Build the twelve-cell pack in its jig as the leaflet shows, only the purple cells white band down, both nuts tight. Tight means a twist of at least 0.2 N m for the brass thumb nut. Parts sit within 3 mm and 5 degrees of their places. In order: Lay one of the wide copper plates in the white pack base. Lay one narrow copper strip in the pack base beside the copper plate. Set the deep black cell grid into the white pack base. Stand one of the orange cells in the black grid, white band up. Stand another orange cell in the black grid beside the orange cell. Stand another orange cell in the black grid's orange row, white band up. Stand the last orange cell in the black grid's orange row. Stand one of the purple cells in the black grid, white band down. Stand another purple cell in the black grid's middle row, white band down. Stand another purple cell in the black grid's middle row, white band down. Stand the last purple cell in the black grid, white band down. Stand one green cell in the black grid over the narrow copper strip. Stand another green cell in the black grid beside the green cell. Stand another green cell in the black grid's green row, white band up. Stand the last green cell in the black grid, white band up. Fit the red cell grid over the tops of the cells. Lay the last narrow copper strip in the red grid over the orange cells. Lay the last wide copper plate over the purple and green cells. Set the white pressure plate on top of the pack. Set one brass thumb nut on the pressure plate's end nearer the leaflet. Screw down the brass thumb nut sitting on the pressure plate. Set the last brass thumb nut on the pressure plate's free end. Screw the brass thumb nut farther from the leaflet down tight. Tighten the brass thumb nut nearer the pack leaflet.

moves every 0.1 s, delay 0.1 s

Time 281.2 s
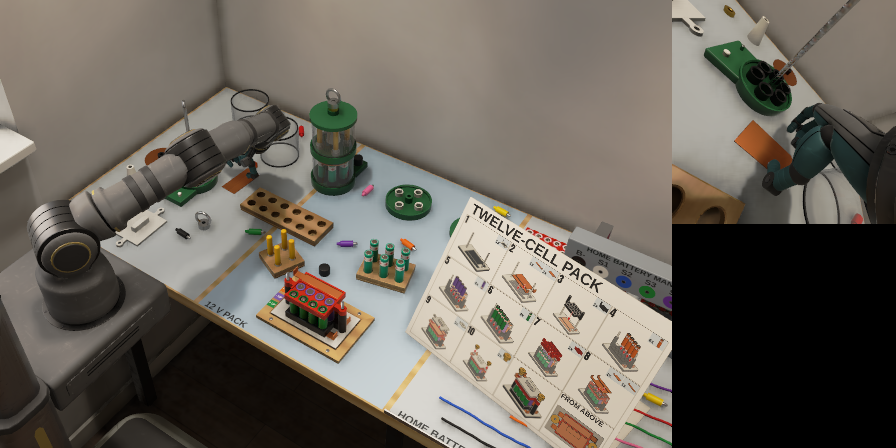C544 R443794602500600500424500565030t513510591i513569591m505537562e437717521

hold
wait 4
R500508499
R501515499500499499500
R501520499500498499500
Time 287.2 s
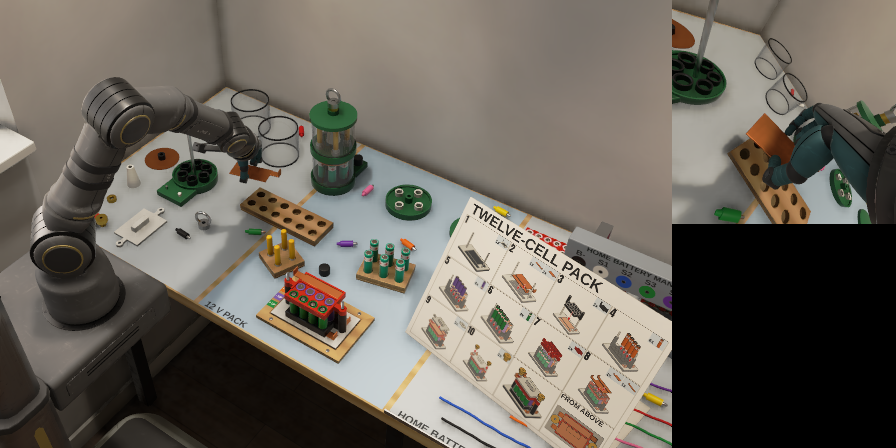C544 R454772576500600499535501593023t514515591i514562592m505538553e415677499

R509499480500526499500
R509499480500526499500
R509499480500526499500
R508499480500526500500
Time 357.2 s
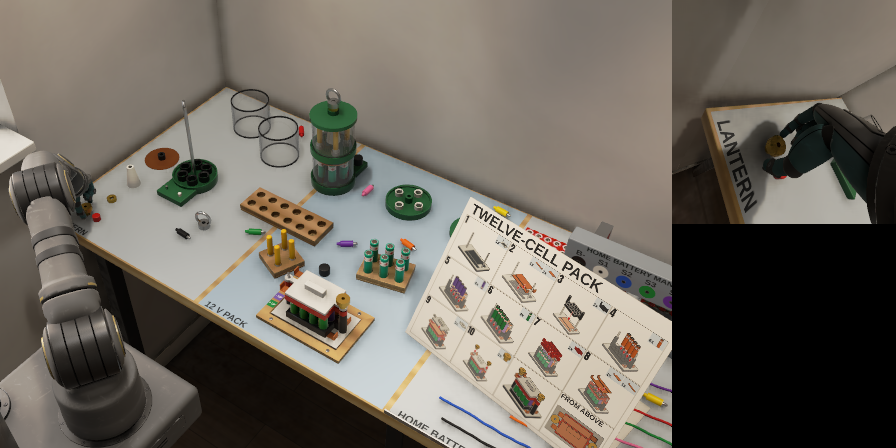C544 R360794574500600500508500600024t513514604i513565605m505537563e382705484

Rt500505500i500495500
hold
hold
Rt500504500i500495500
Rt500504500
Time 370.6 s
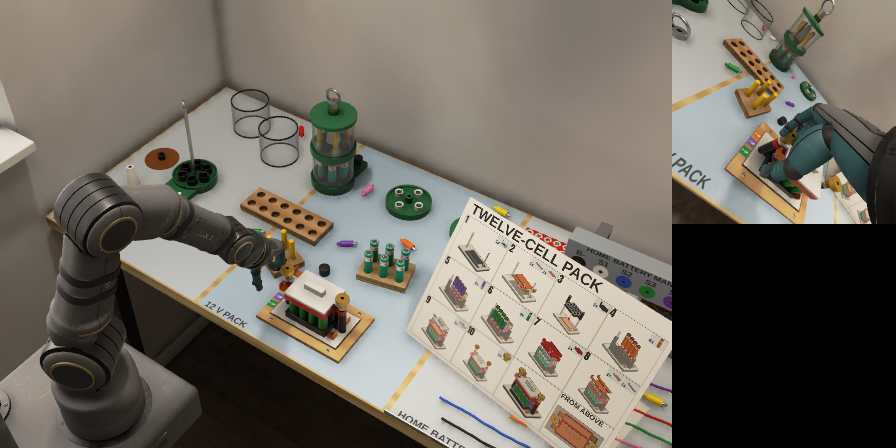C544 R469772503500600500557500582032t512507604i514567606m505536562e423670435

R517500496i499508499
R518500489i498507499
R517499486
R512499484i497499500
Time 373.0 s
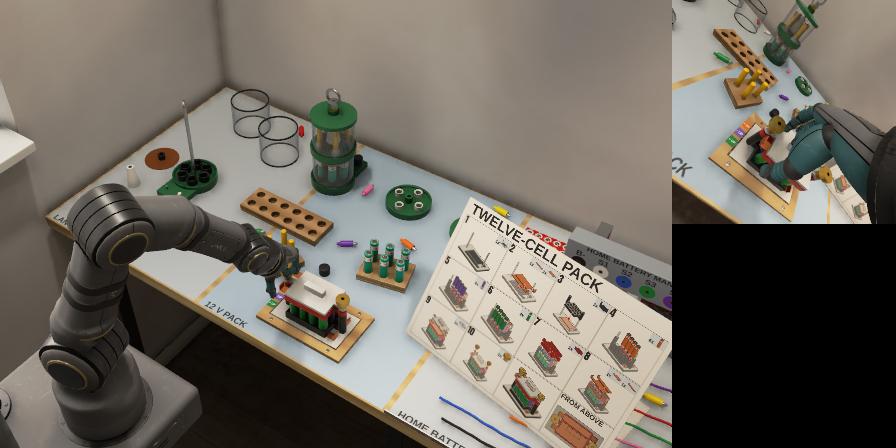C544 R474772497500600500557500582037t512507604i511577605m505536562e427671430

R485500503i501492500
R483500510i502494501
R484500514i503496501
R489500518
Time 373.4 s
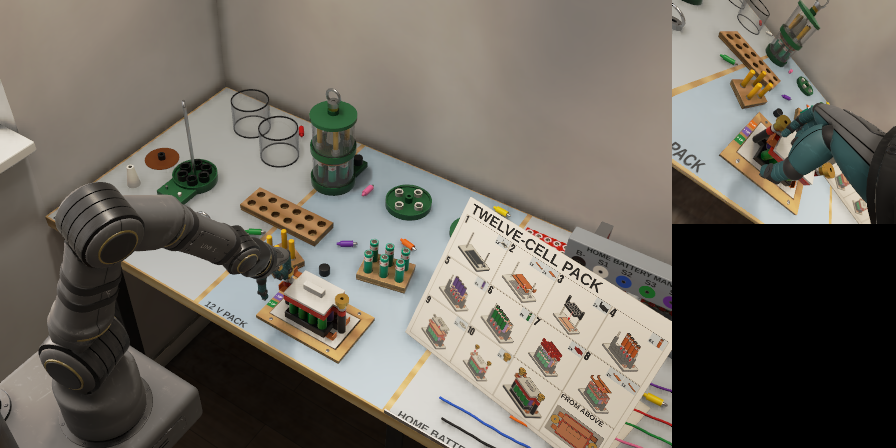C544 R470772496500600500557500582032t512507604i511566605m505536562e424670430

R497500519i502505500
R501500515i501506500
Ri500508500
Ri500507500
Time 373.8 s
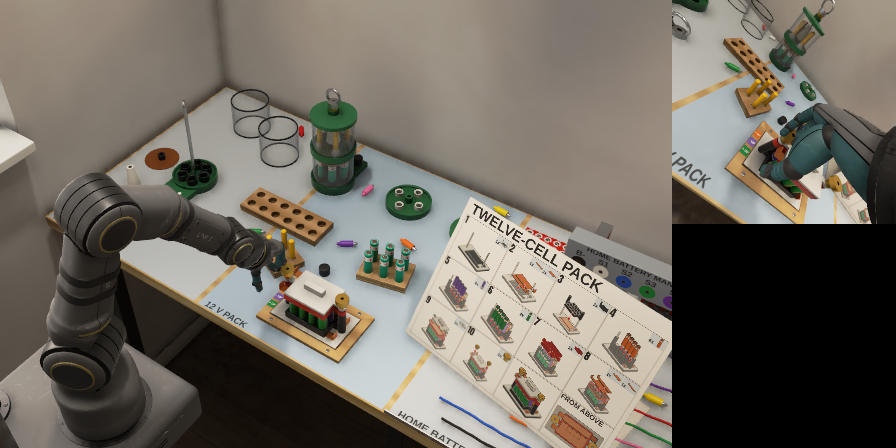C544 R468772502500600500557500582032t512507604i514567605m505536562e423670434

Ri499506500
Ri499505500
Ri499503500
R501500500i499502500
R502500501i499501500
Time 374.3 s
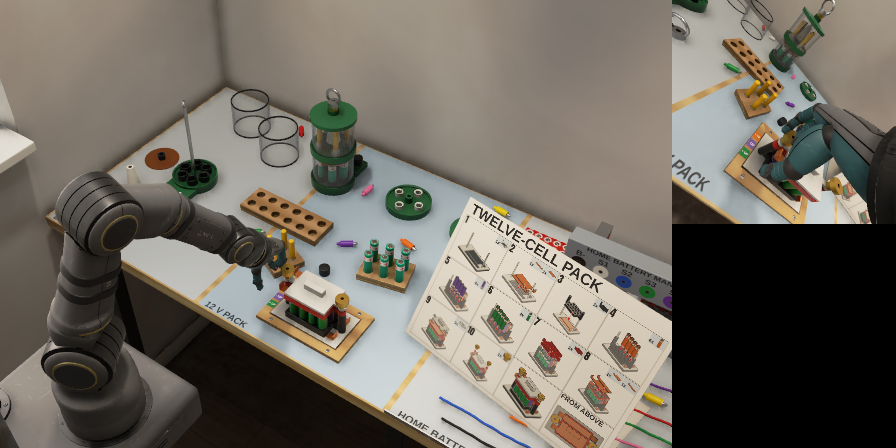C544 R468772502500600500557500582036t512507604i513574605m505536562e423670435

R505500503
R509500505i499500500
R513500501i499500500
R516499496i499500500
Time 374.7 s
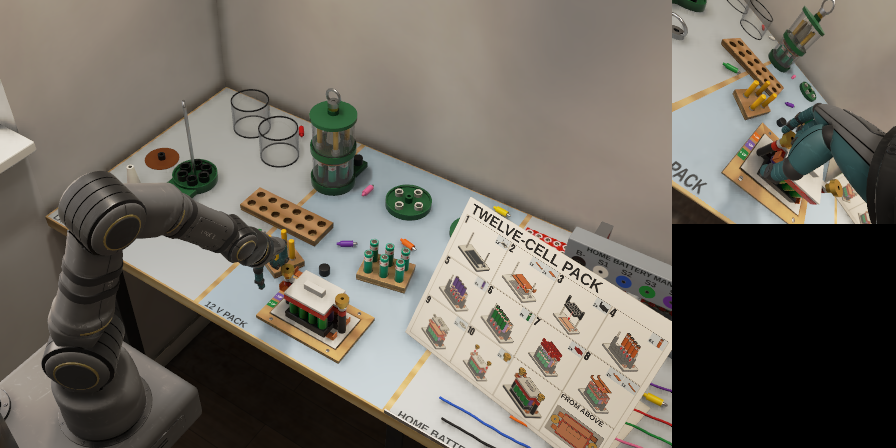C544 R469772503500600500557500582035t512507604i513573606m505536562e424670435

R517500490
R517499486i498498499
R511500484
R503500482i498494500
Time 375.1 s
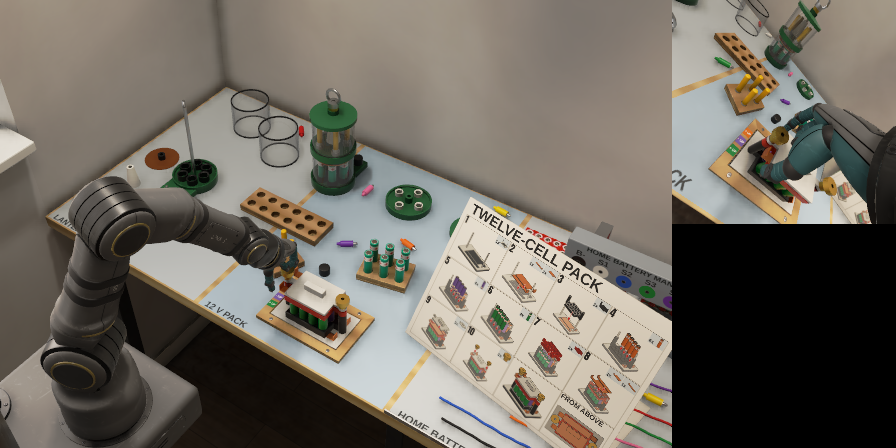C544 R475772500500600500557500582037t512507604i512576605m505536562e427671432

R495500484i500494500
R490500487i501494500
R486500495
R485500503i502496501
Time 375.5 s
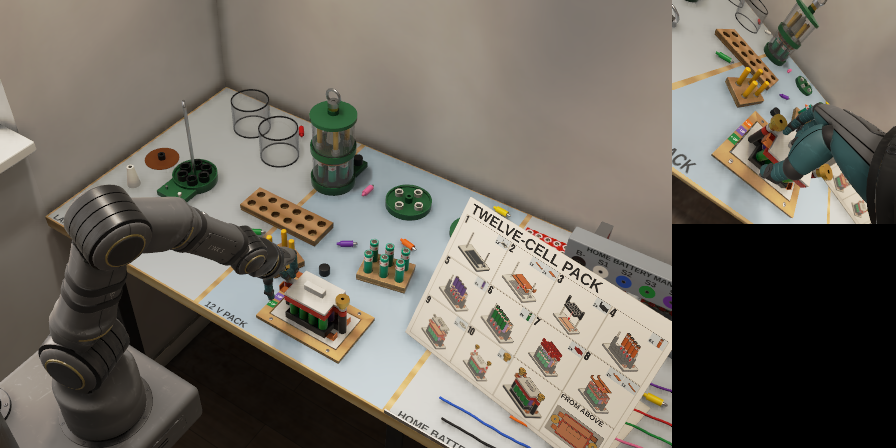C544 R473772495500600500557500582034t512507604i511570604m505536562e426670429

R484500510
R485500514
R490501517i502503501
R498500519i502506500
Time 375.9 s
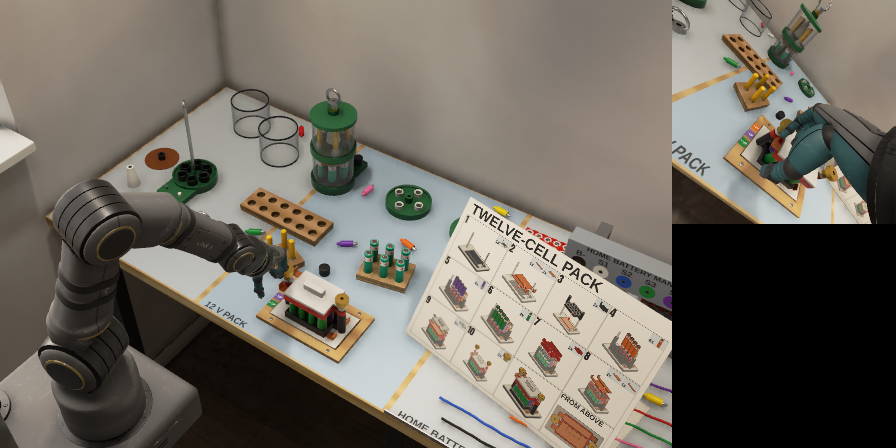C544 R468772498500600500557500582031t512507604i512565605m505536562e423670431

R506500518i501507500
R511500514i501508500
R515500505i500507500
R517500496i499507500
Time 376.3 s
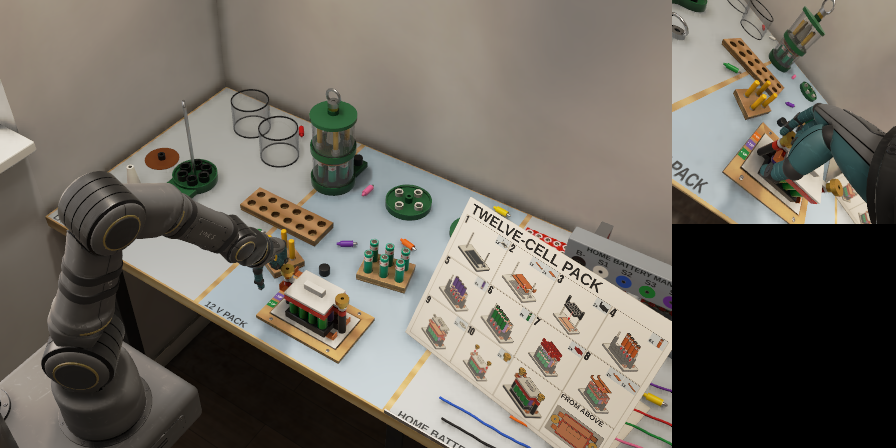C544 R469773503500600500557500582033t512507604i515569606m505536562e424670435

R517500490
R516499486
R511499484
R503500483i498496500
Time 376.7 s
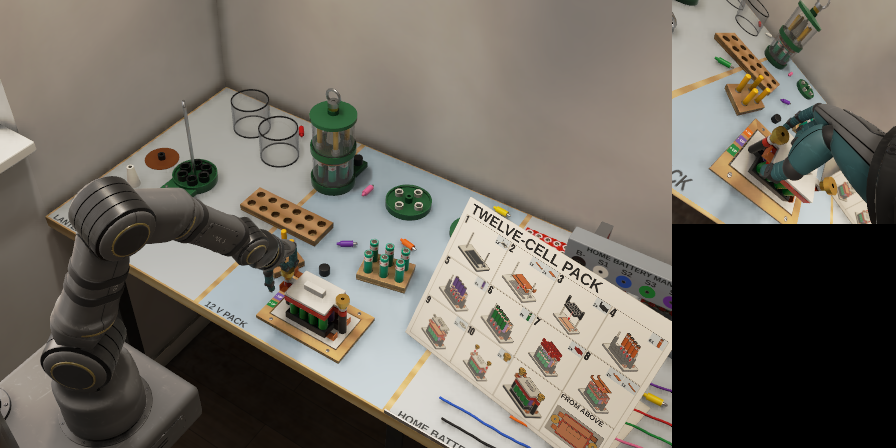C544 R474773501500600500557500582038t512507604i514578605m505536562e427671434

R495500484i498495500
R490500487i499493500
R487500494i500492500
R484500503i501491500
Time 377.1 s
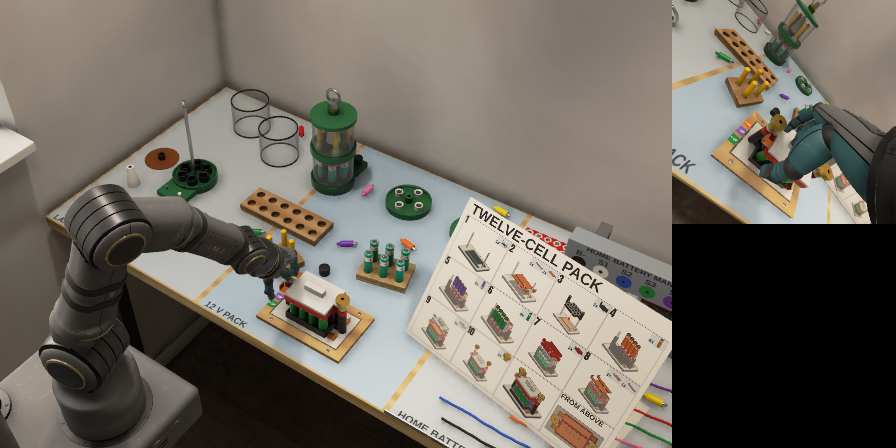C544 R474772496500600500557500582037t512507604i511576605m505536562e426671429

R483500510i502492500
R484500514
R489501518i502501500
R497501519i502505501
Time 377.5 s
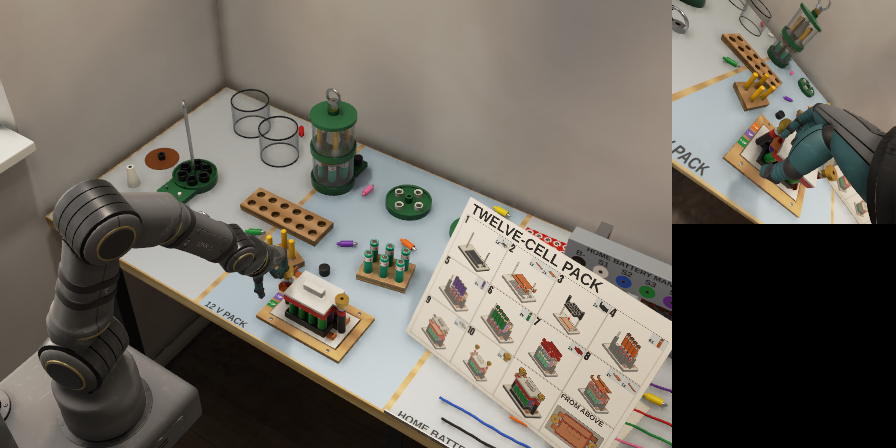C544 R469772498500600500557500582031t512507604i512564604m505536562e423670431

R505500518i502507501
R510500515i501509501
R515500506i500508500
R517500498i499508500
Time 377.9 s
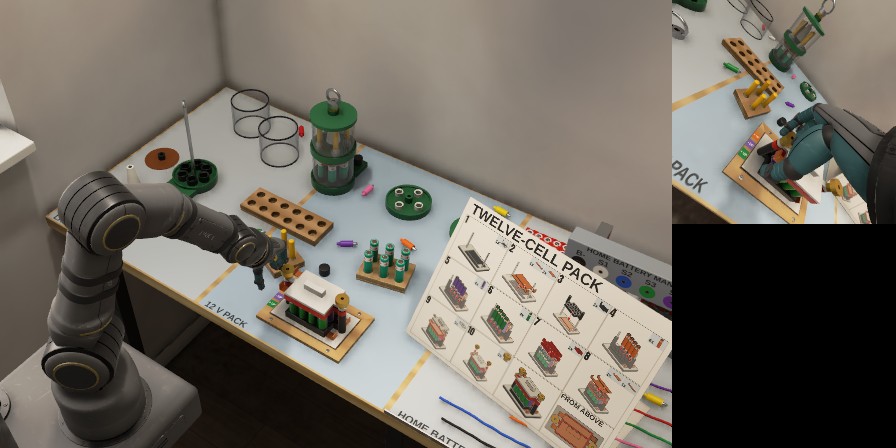C544 R470773503500600500557500583033t512507604i515569606m505536562e424670436

R518500491i499506500
R517500489
R514500496
R511500504i498497500
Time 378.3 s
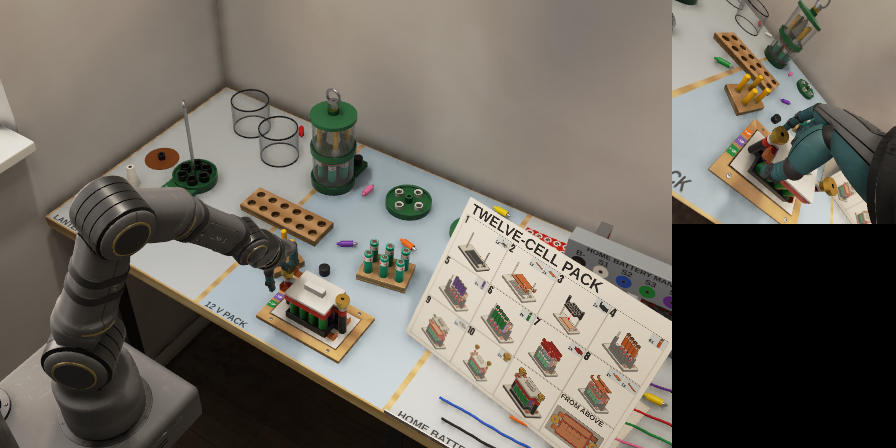C544 R475773501500600500557500582037t512507604i514577605m505536562e428671433

R507500508i498496500
Ri499496500
hold
R501499501
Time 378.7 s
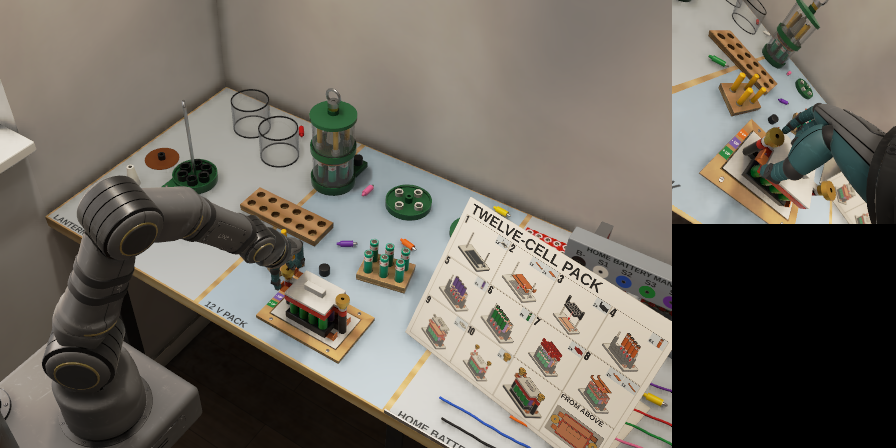C544 R477773503500600500557500582035t512507604i512573605m505536562e429672435

hold
hold
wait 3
R491500505
R483499509
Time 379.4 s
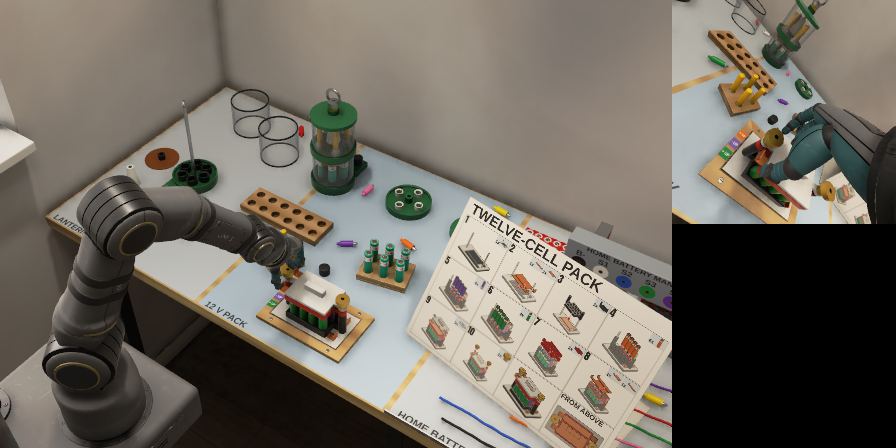C544 R476773503500600500557500582035t512507604i512572605m505536562e429672435

R480499506
R485499500
R496500492
R506500489
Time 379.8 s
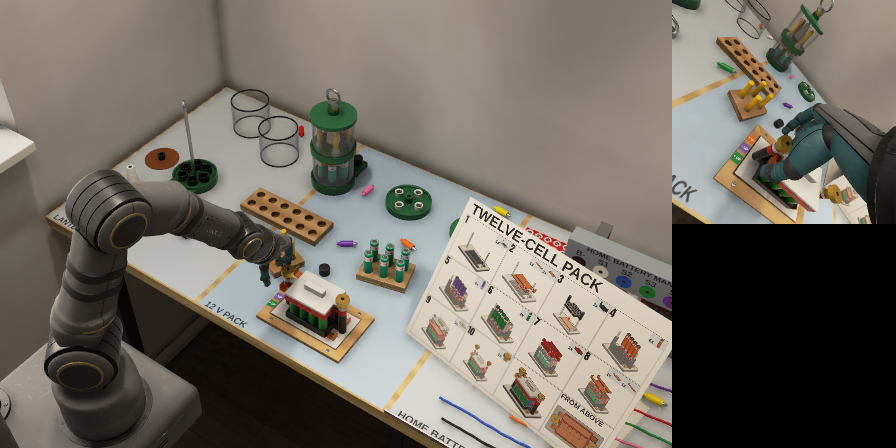C544 R471772504500600500557500582035t512507604i512572605m505536562e425671437

R512500487
R514500486
R510500483i499496500
R503500482i499493500
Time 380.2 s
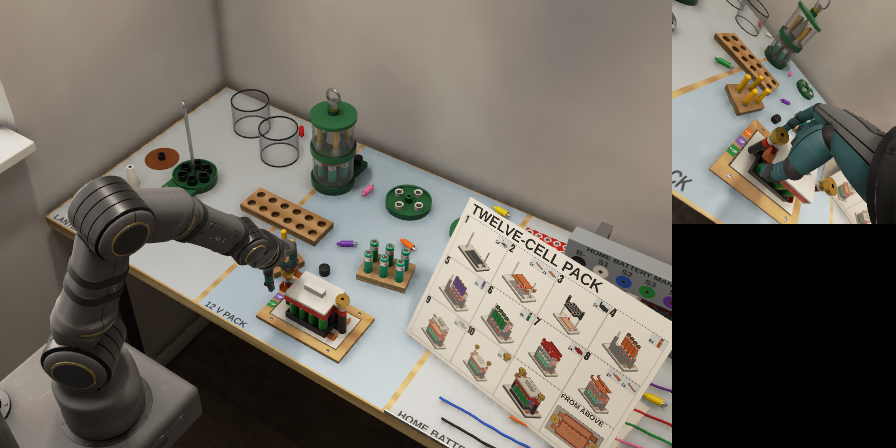C544 R474773501500600500557500582037t512507604i513577605m505536562e427671434

R496500483i499492500
R491500486i500491500
R486500494i501491500
R484500503i502493500
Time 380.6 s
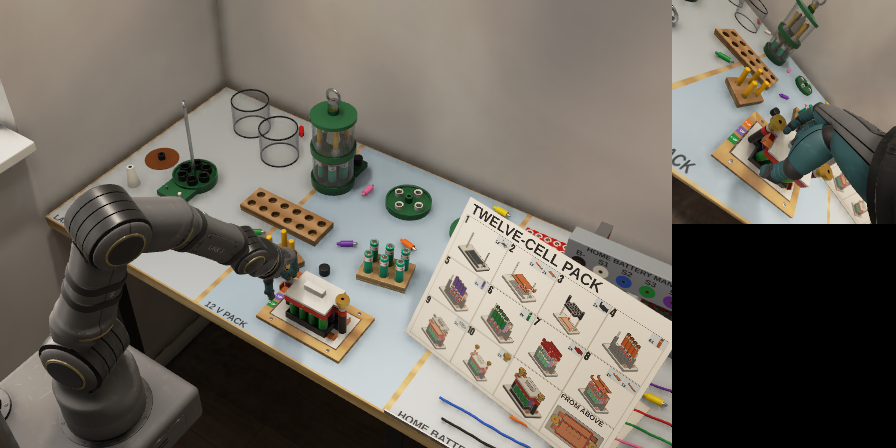C544 R473772496500600500557500582034t512507604i511571605m505536562e426671429

R484500510
R485500514i502500500
R491500517i502504501
R498500518i501506501
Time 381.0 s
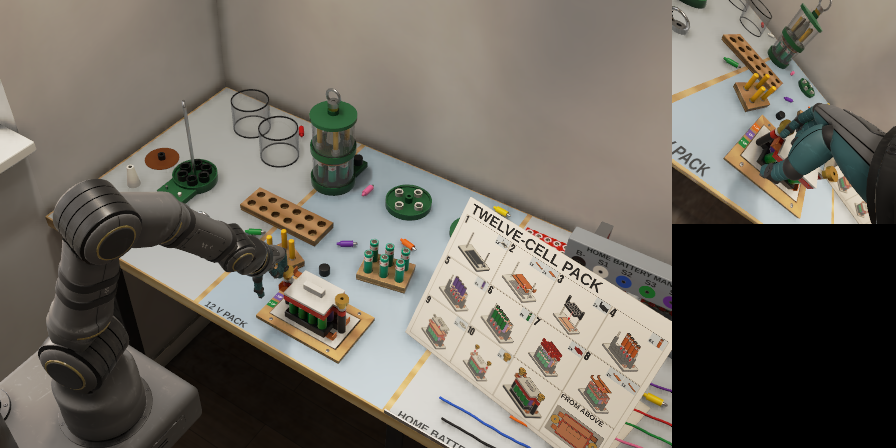C544 R468773499500600500557500582031t512507604i513565605m505536562e422670432

R506500517i501507501
R511500514i500509500
R514500505i499508500
R516500496i499507500
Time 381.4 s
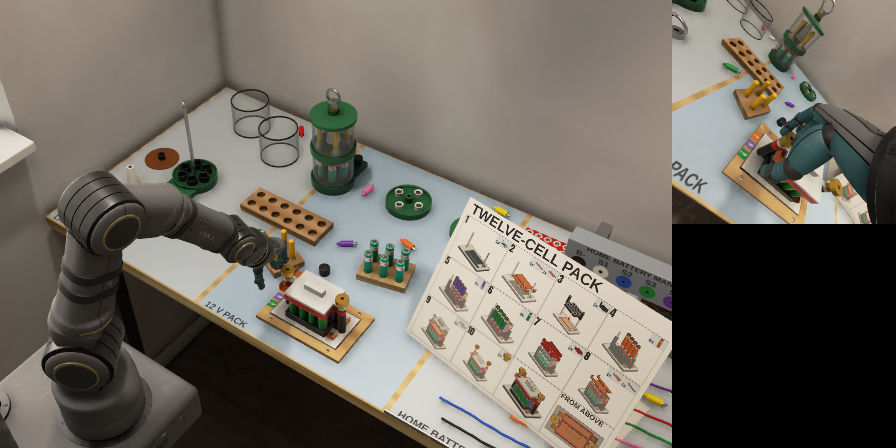C544 R469773503500600500557500582033t512507604i514569606m505536562e424670435

R517500489i498504500
R517500486
R511500484
R503500483i498495500
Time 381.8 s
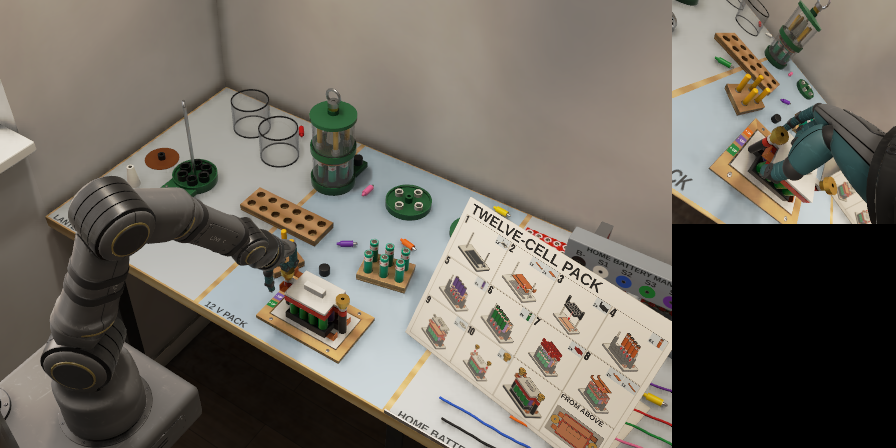C544 R474773501500600500557500582038t512507604i513578605m505536562e427671434

R495500484i499494500
R491500487i500494500
R487500495i501493500
R485500503
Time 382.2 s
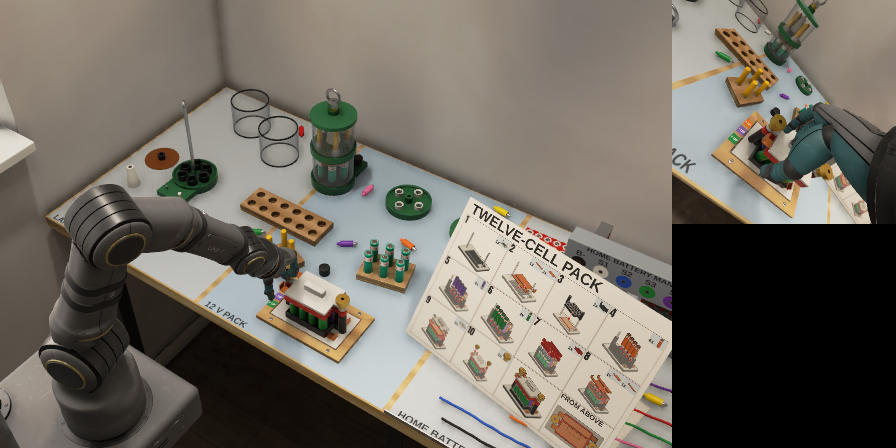C544 R473773496500600500557500582036t512507604i511574605m505536562e426671430

R484500510i502496500
R484500514
R489500518i502502500
R497500519i502505500
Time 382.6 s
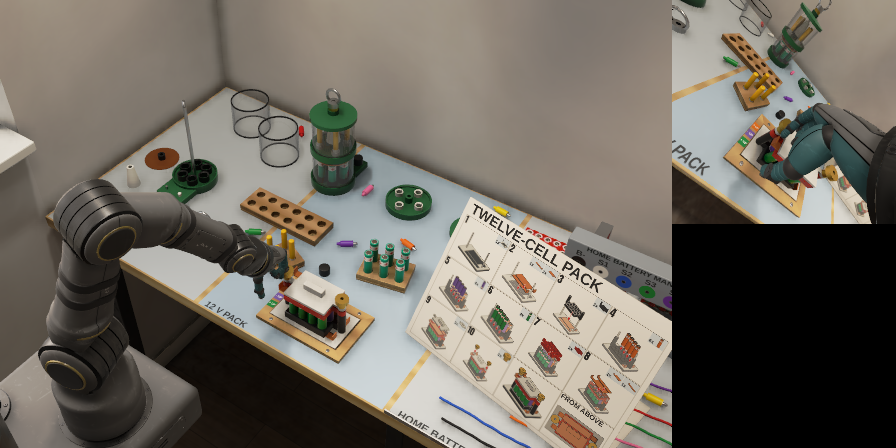C544 R468773498500600500557500582031t512507604i512565605m505536562e423670431

R505500518i502507500
R511500515i501508501
R515500506i500509501
R517500497i499506500
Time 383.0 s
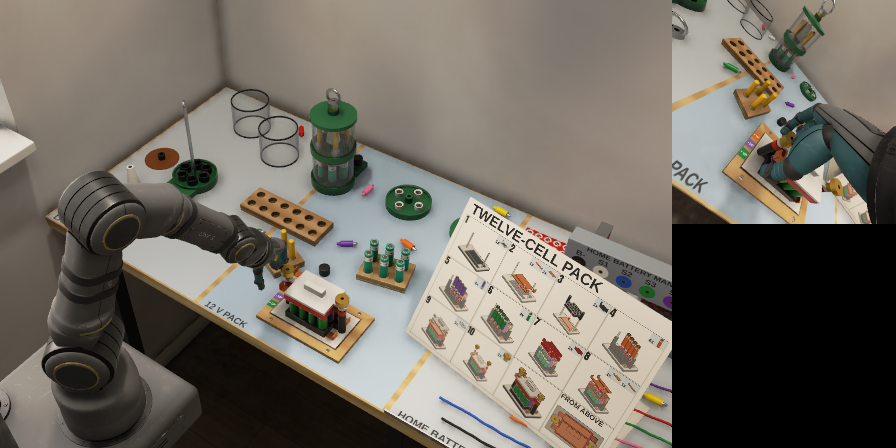C544 R470773503500600500557500582035t512507604i515572606m505536562e424670436

R517500489i499504500
R516500486i499501500
R510500484i498498500
R502500483i498495500
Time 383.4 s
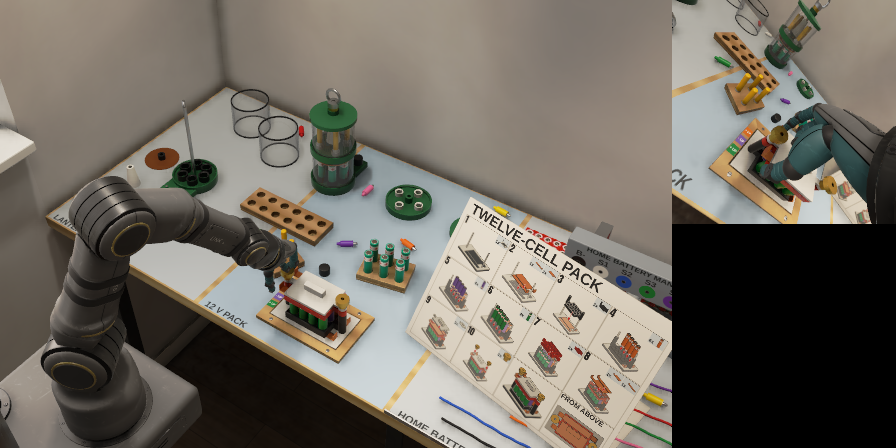C544 R474773500500600500557500582038t512507604i514578605m505536562e427671434

R495499484i499494500
R490499487i499493500
R487500495i500493500
R485500504i501494500
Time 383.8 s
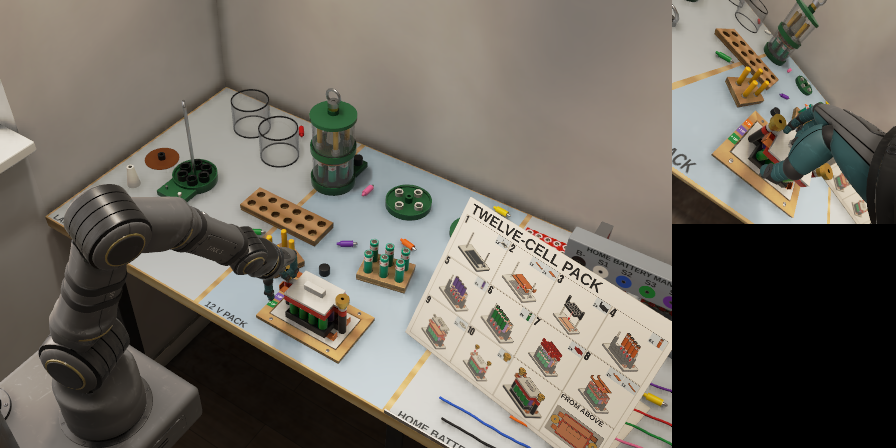C544 R473773496500600500557500582036t512507604i511574605m505536562e426671429

R484500511
R485500514i502498501
R489501517i502503501
R498500519i502505501
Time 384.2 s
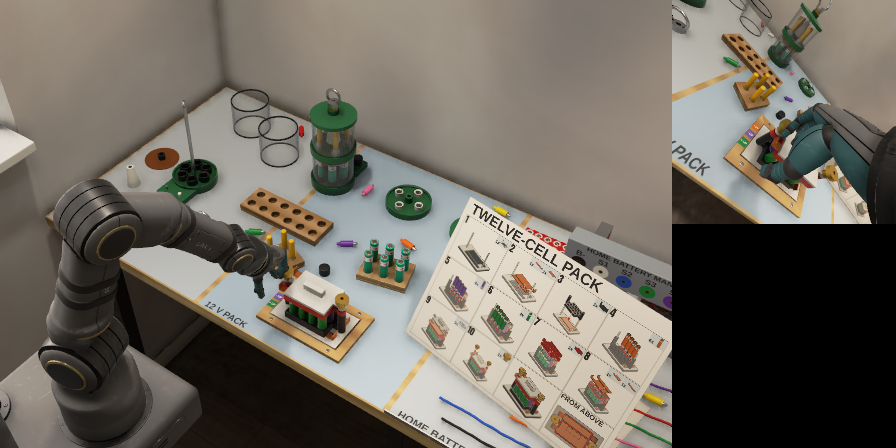C544 R469773498500600500557500582031t512507604i512565605m505536562e423670431

R505500518i502507500
R511500515i501508500
R515500506i500508500
R517500498i499507500
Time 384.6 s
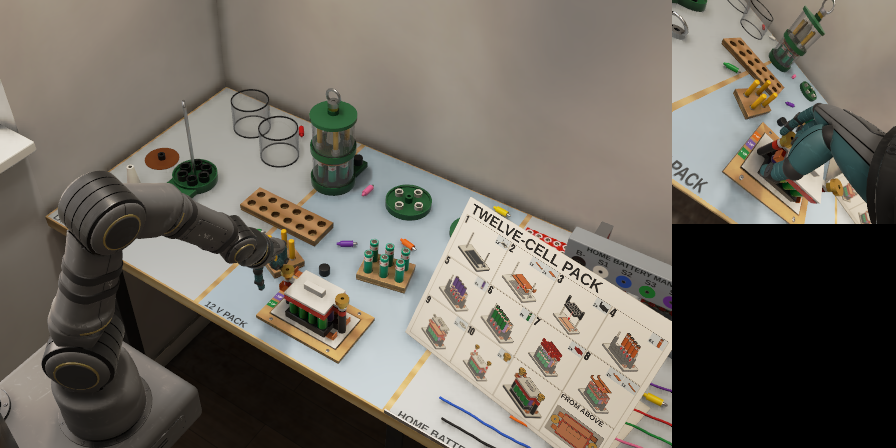C544 R469773503500600500557500582033t512507604i515569606m505536562e424670435

R517500491
R516500489
R514500496
R511500505i498497500
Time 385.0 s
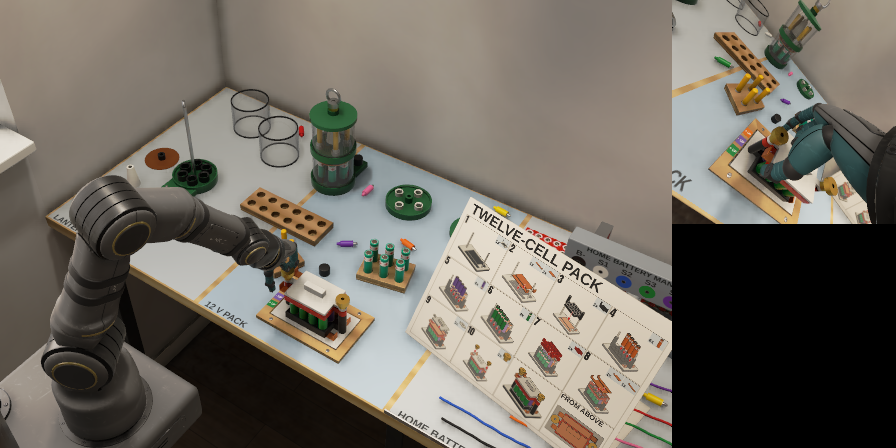C544 R474773501500600500557500582037t512507604i514577605m505536562e427671434

R507500508i499496500
hold
Ri500497500
R501499501
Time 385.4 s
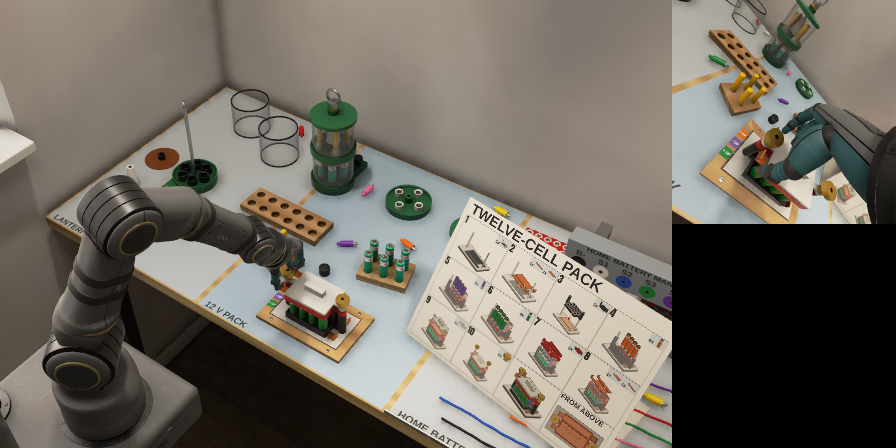C544 R476773503500600500557500582035t512507604i513573605m505536562e429672435

Ri500499500
hold
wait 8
R500491500
R500483500
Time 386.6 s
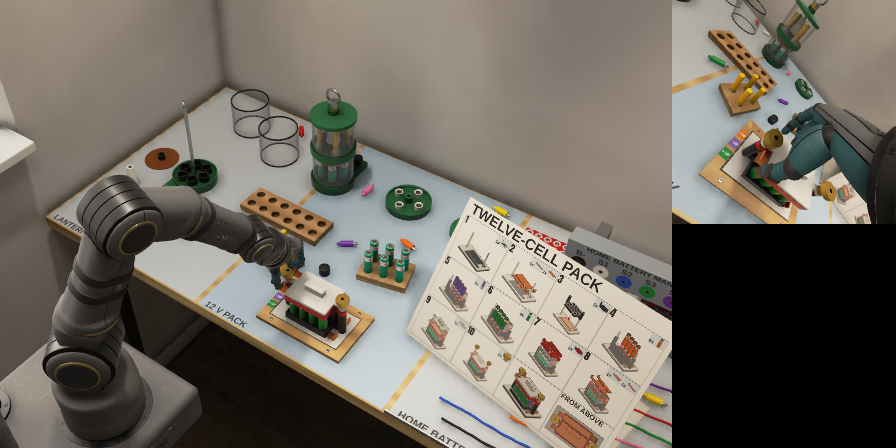C544 R477772503500600500557500582034t512507604i513572605m505536562e429672435

R500482500
hold
hold
hold
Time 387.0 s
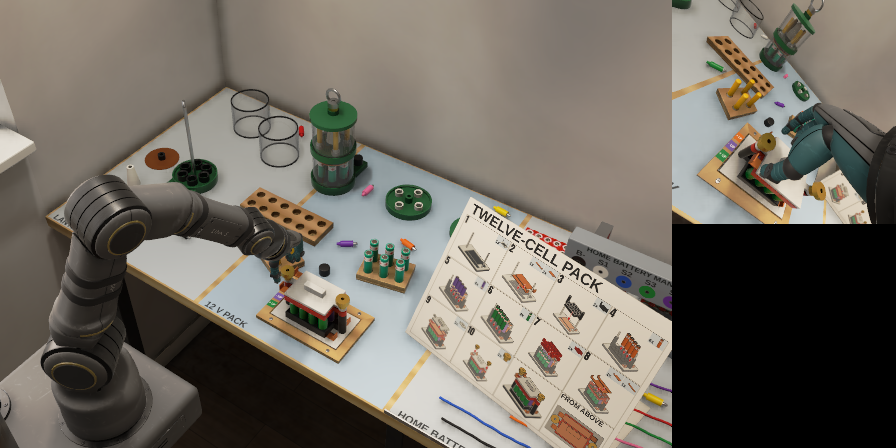C544 R476768503500600500557500582034t512507604i513572605m505536562e426671434

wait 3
Ri500501500m500500501
Rt500496501i502505501m499501510
Rt501490500i504512500m499512529
Rt501485499i505512499m499531539
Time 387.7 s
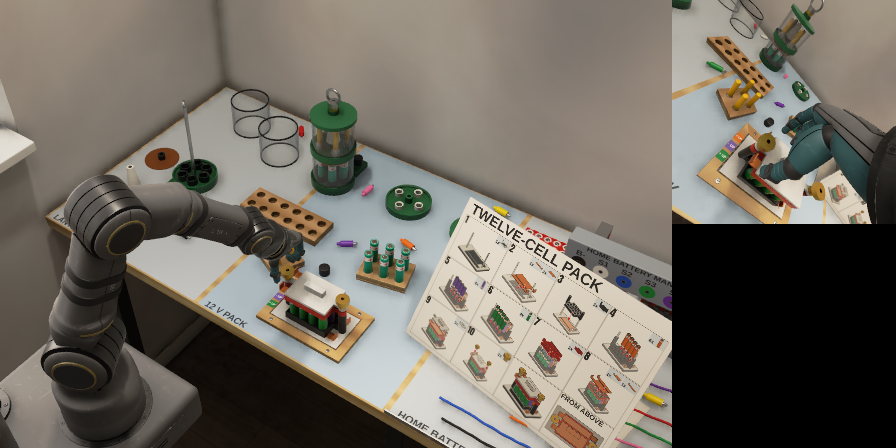C544 R476768503500600500557500582038t512505605i514575606m505536568e425671434

Rt501486498i506512498m501549532
Rm501539516
Rt500496499m501524502
Rm500511499
